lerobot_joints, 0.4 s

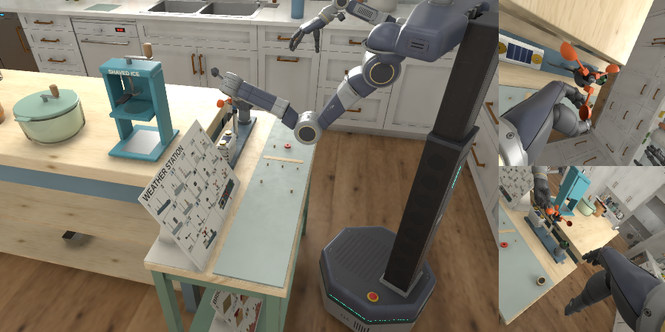R joints 40 74 -64 81 86 -68 -22, 584 -116 1121, 10 14 -99, 57 80 17, 96, tips 15 -12 123, 21 106 124, 4 106 125, -13 107 122, -28 104 102. L joints 30 43 -4 68 54 -104 75, 578 244 1044, 13 -98 -14, -38 -18 91, 27, tips 15 -26 124, 24 -67 126, 6 -69 125, -10 -43 56, -22 -42 51. Torso joints 658. Base. Camera -353 1214 1705, 56 -57 -61, -73 -69 -2
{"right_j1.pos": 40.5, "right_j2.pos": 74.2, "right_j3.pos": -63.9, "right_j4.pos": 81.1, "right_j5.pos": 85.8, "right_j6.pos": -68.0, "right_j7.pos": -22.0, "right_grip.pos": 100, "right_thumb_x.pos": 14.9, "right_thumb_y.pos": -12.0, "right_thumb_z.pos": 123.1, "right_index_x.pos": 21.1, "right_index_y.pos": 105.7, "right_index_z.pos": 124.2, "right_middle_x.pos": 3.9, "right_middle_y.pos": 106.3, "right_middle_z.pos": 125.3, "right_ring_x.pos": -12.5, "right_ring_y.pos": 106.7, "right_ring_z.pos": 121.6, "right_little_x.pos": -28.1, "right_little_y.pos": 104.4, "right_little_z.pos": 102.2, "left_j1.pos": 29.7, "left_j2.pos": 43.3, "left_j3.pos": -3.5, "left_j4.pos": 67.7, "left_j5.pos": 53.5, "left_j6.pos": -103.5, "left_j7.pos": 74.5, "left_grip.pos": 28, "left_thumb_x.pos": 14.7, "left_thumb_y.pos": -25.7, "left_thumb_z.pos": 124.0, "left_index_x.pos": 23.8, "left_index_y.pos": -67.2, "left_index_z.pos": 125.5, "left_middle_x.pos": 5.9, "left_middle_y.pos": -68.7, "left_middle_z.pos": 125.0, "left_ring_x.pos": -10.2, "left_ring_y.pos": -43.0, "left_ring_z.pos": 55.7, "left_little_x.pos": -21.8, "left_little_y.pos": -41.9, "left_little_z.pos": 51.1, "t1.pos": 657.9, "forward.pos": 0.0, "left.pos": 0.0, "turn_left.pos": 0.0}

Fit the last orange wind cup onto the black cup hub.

{"right_j1.pos": 40.5, "right_j2.pos": 74.2, "right_j3.pos": -63.9, "right_j4.pos": 81.1, "right_j5.pos": 85.8, "right_j6.pos": -68.0, "right_j7.pos": -22.0, "right_grip.pos": 100, "right_thumb_x.pos": 14.9, "right_thumb_y.pos": -12.0, "right_thumb_z.pos": 123.1, "right_index_x.pos": 21.1, "right_index_y.pos": 105.6, "right_index_z.pos": 124.3, "right_middle_x.pos": 3.9, "right_middle_y.pos": 106.3, "right_middle_z.pos": 125.3, "right_ring_x.pos": -12.6, "right_ring_y.pos": 106.7, "right_ring_z.pos": 121.6, "right_little_x.pos": -28.2, "right_little_y.pos": 104.3, "right_little_z.pos": 102.2, "left_j1.pos": 29.6, "left_j2.pos": 42.6, "left_j3.pos": -3.7, "left_j4.pos": 68.1, "left_j5.pos": 52.9, "left_j6.pos": -102.8, "left_j7.pos": 74.5, "left_grip.pos": 13, "left_thumb_x.pos": 16.1, "left_thumb_y.pos": -43.8, "left_thumb_z.pos": 118.9, "left_index_x.pos": 23.1, "left_index_y.pos": -58.5, "left_index_z.pos": 123.2, "left_middle_x.pos": 5.4, "left_middle_y.pos": -59.9, "left_middle_z.pos": 121.7, "left_ring_x.pos": -10.6, "left_ring_y.pos": -42.6, "left_ring_z.pos": 55.9, "left_little_x.pos": -21.2, "left_little_y.pos": -41.0, "left_little_z.pos": 52.0, "t1.pos": 657.9, "forward.pos": 0.0, "left.pos": -0.1, "turn_left.pos": 0.0}
